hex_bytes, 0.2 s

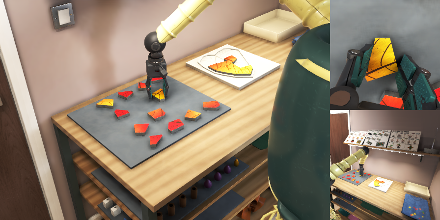R -58 820 1353, 0 100 0, -99 0 -16, 54. Base. Camera 855, -2 56 83, 100 3 0

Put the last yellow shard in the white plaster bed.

7F77EF754800800800981800800800
